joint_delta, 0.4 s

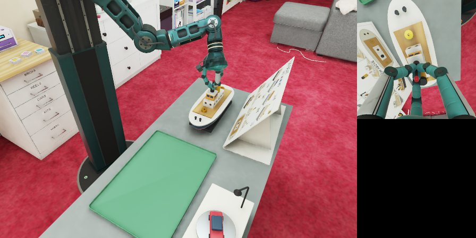R joints -52 30 77 -39 -98 -105, 424 336 957, 0 3 -100, -86 51 2, 0, tips 0 -9 152, 7 4 152, -7 4 152. Torso joints 786. Base. Camera 963 -355 1516, -56 51 -66, 67 74 1

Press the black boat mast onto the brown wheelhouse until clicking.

R502501471503522516503t500514492i484489489m517489488 B500500500
